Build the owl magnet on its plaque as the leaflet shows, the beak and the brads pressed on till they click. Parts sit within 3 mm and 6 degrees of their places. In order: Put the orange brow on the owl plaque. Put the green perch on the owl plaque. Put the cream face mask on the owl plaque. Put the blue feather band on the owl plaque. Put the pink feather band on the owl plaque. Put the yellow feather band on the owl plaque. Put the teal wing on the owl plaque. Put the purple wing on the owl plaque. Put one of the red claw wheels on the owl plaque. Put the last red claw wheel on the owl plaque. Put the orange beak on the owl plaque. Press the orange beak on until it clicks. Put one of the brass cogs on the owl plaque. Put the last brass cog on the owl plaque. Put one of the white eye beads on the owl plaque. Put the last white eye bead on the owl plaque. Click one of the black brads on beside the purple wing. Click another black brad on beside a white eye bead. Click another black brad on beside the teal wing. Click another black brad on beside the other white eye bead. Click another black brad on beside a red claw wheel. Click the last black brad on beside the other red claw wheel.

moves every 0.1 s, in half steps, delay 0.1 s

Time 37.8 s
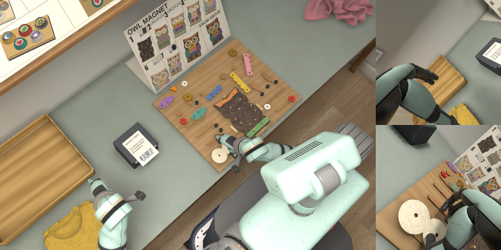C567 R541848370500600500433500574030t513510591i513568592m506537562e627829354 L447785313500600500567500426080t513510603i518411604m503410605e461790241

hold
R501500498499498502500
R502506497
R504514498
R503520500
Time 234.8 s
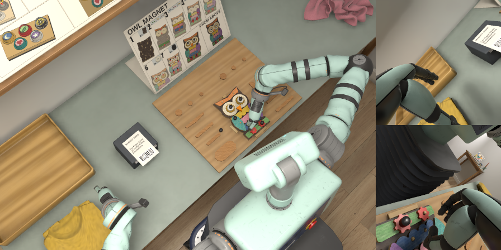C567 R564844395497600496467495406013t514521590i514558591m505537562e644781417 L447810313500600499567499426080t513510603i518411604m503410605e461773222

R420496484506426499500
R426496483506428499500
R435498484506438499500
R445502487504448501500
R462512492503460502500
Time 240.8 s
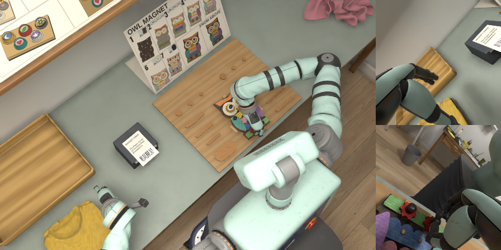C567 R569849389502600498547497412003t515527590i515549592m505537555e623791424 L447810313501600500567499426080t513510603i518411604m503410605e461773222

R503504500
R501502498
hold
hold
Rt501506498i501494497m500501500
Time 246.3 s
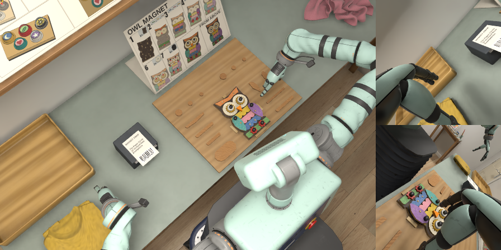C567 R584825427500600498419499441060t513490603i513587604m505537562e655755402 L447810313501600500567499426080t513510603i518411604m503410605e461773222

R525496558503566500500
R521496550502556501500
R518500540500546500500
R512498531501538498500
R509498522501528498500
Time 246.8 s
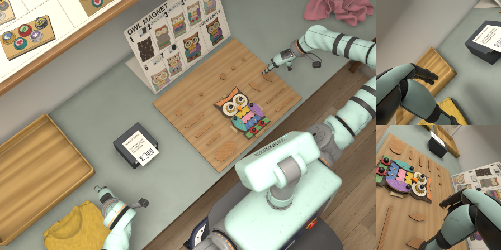C567 R589825441499600499401499489060t513490603i513587604m505537562e658753398 L447810313501600500567499426080t513510603i518411604m503410605e461772222

R506496512502516501500
R504496505502508501500
hold
hold
hold
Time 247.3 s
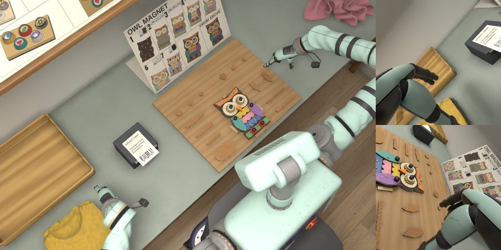C567 R591826444500600499400500505060t513490603i513587604m505537562e659752397 L447810313501600500567499426080t513510603i518411604m503410605e461772222

hold
hold
hold
hold
hold
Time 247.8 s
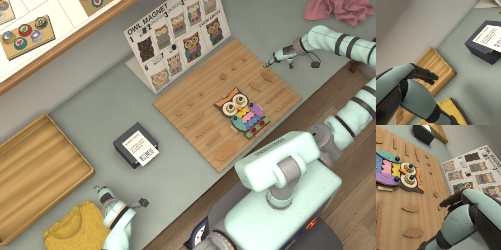C567 R591826444500600500400500504060t513490603i513587604m505537562e659752397 L447810313501600500567499426080t513510603i518411604m503410605e461772222

hold
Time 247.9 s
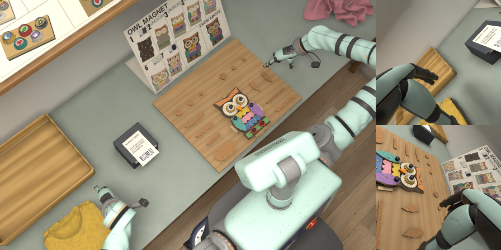C567 R591826444500600500400500504060t513490603i513587604m505537562e659752397 L447810313501600500567499426080t513510603i518411604m503410605e461772222

hold
hold
hold
hold
hold
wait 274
done
